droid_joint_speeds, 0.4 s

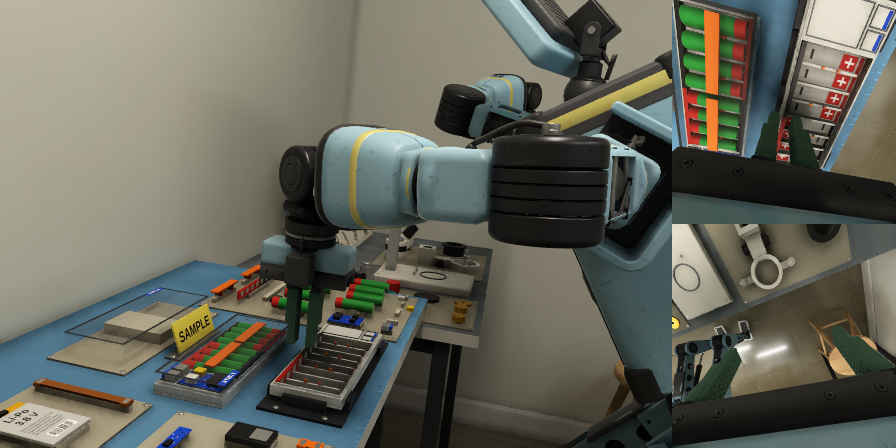R joints 133 -4 76 115 72 98 67, 305 -546 205, 0 0 -100, 0 -100 0, 110. L joints 145 86 -119 116 -91 84 -52, 405 453 50, 0 -1 -100, -99 -14 0, 14. Torso joints 353. Base. Camera 81 1151 341, 38 -91 -18, -91 -40 9

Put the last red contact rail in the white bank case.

[0.01, 0.00, -0.01, 0.00, -0.01, 0.00, 0.00, 0.00, -0.01, -0.66, -0.01, -0.19, 0.23, -0.17, 0.38, 0.85, -0.003, 0.000, 0.000, 0.000]
